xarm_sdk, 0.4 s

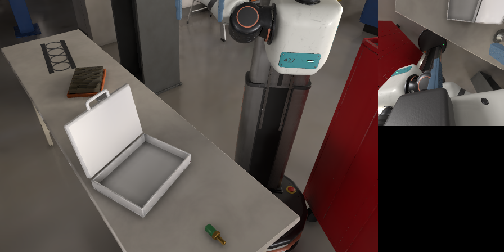R 185 -252 1219, 4 1 -100, -6 -100 -1, 96. Camera 974 -243 1505, -76 -8 -64, -11 99 0
arm.set_servo_cartesian([184.9, -251.5, 1219.2, -179.4, -2.4, -3.2])
arm.set_gripper_position(850)

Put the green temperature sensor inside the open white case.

arm.set_servo_cartesian([244.4, -288.7, 1207.0, -173.7, -9.9, -18.5])
